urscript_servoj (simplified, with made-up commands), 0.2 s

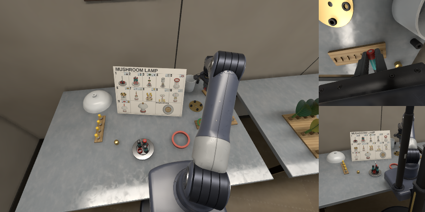R joints 22 65 51 -8 58 51, 637 -257 74, 6 -15 -99, 93 36 0, 17. Torso joints 512. Base. Head -7 53. Camera 16 143 750, 60 -7 -80, -12 -99 0
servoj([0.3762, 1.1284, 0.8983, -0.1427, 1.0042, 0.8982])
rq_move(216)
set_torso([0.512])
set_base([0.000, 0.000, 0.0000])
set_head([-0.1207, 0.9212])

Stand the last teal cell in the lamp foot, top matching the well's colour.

servoj([0.3559, 1.0075, 1.1095, -0.1952, 0.8723, 0.8132])
rq_move(255)
set_base([0.000, 0.000, -0.0004])
